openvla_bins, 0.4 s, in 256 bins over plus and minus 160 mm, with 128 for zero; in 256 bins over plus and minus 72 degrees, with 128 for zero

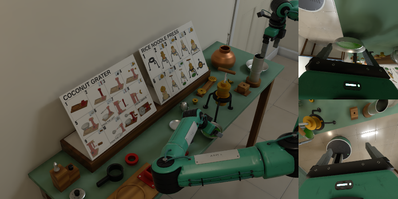R 558 -231 1510, 0 77 63, 69 -45 56, 110. L 290 136 1520, 53 29 80, -63 -50 59, 101. Base. Camera 1111, 0 -78 -63

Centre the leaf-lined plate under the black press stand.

128 128 128 128 128 128 255 163 123 131 128 97 101 213 128 128 128
